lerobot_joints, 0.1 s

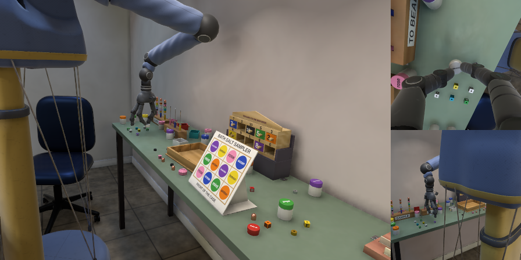R joints 74 28 -110 116 -71 -25 -1, 529 -68 80, 0 0 -100, -100 5 0, 41, tips 0 -14 175, 15 17 177, -15 81 178. Torso joints 922. Base. Camera -338 -1343 442, 68 68 -26, 72 -70 4
{"j1.pos": 74.4, "j2.pos": 28.3, "j3.pos": -110.5, "j4.pos": 116.2, "j5.pos": -70.5, "j6.pos": -24.8, "j7.pos": -0.9, "grip.pos": 27, "thumb_x.pos": 0.0, "thumb_y.pos": -14.4, "thumb_z.pos": 174.9, "index_x.pos": 15.2, "index_y.pos": 17.5, "index_z.pos": 177.2, "middle_x.pos": -15.2, "middle_y.pos": 80.8, "middle_z.pos": 178.0, "t1.pos": 921.8, "forward.pos": 0.0, "left.pos": 0.0, "turn_left.pos": 0.0}

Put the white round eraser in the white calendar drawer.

{"j1.pos": 73.6, "j2.pos": 32.2, "j3.pos": -109.3, "j4.pos": 119.0, "j5.pos": -71.7, "j6.pos": -26.0, "j7.pos": 17.6, "grip.pos": 17, "thumb_x.pos": 0.0, "thumb_y.pos": -8.9, "thumb_z.pos": 172.7, "index_x.pos": 14.2, "index_y.pos": 7.5, "index_z.pos": 173.6, "middle_x.pos": -15.2, "middle_y.pos": 81.0, "middle_z.pos": 177.9, "t1.pos": 921.5, "forward.pos": 0.0, "left.pos": 0.0, "turn_left.pos": 0.0}
